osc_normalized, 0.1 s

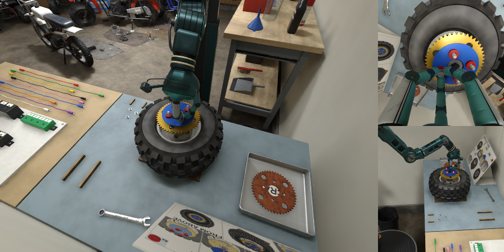R 595 78 221, 0 0 -100, -100 9 0, 11, tips 0 -13 153, 12 7 153, -13 7 153. Base. Camera 954 175 615, -63 -13 -77, -22 98 1

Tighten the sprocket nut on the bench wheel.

[0.000, 0.000, 0.000, -0.001, 0.019, -0.283, 1.00, 0.000, 0.037, -0.025, -0.045, -0.026, -0.037, 0.043, -0.024, -0.033, 0.000, 0.000, 0.000]
